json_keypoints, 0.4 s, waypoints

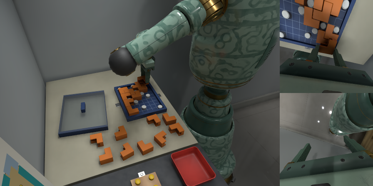R 131 -283 696, -26 4 -96, 3 100 3, 110. L 302 228 823, 0 -1 -100, 87 -49 0, 45. Base. Camera -202 898 1410, 48 -60 -64, -78 -63 0
{"right": {"points": [162.8, -286.9, 811.4, 129.2, -347.5, 693.8, 132.9, -217.6, 697.6]}, "left": {"points": [302.1, 228.7, 943.0, 330.2, 211.9, 823.1, 273.3, 243.7, 823.0]}, "base": [0.0, 0.0, 0.000]}

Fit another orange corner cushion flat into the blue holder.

{"right": {"points": [162.8, -287.0, 811.2, 129.3, -347.5, 693.6, 133.1, -217.6, 697.5]}, "left": {"points": [303.3, 217.4, 940.7, 329.4, 200.3, 820.6, 275.6, 233.4, 820.8]}}
